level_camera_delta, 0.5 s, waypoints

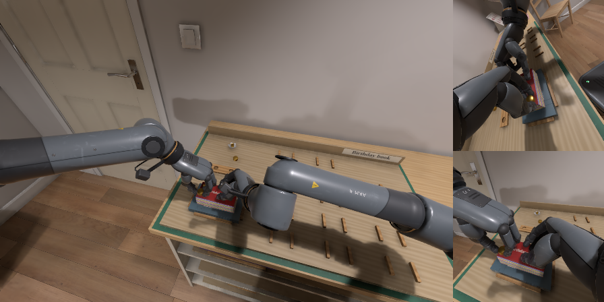R -12 465 325, -59 79 16, 26 0 96, 14, tips 17 32 124, 25 62 124, 6 62 125, -13 40 66. L -78 470 332, 0 100 0, -100 0 4, 11, tips 17 -32 123, 25 -61 125, 6 -59 124, -13 -40 60. Base. Camera 558, 0 68 73, 100 0 0

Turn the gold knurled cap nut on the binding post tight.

R500503500499500500501t500500500i500500500m500502501r500500501 L500499500499602499489t500494498i500504498m500503499r500500498 B500500500
